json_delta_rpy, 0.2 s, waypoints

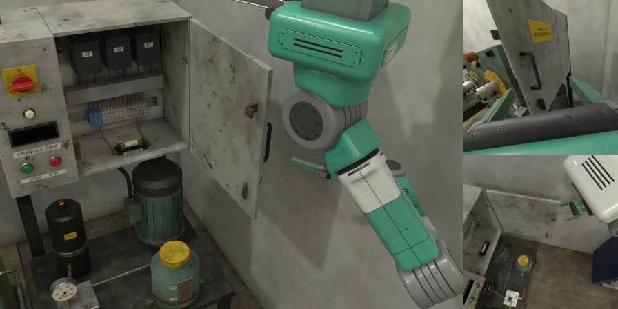R 117 -267 1240, 100 6 -2, 6 -100 0, 110. Base. Camera -222 709 1922, 41 -71 -57, -85 -53 5

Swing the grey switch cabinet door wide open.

{"arm": {"position": {"x": -10.5, "y": 0.6, "z": -0.1}, "rotation": {"roll": -0.1, "pitch": 0.1, "yaw": -2.3}}, "base": {"forward": -0.1, "left": 0.0, "turn_left": 0.0}}
